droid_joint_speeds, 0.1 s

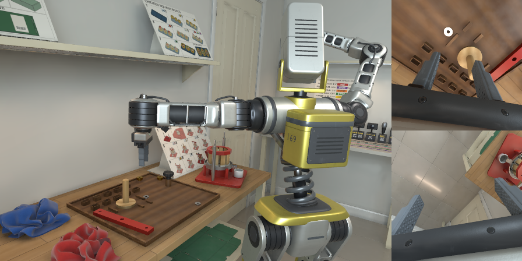R joints -22 142 53 83 -42 108 -144, 378 -244 518, 0 0 -100, 0 100 0, 110. L joints 78 100 -83 108 -89 86 -100, 304 496 176, 0 -1 -100, -95 32 0, 50. Torso joints 465. Base. Camera -788 583 522, 95 -26 -20, -26 -97 4

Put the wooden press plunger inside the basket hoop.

[0.00, -0.01, 0.00, 0.02, -0.01, -0.01, 0.00, 0.00, -0.11, 0.26, -0.22, -0.43, 0.06, -0.36, -0.73, 0.54, 0.006, 0.000, 0.000, 0.00]
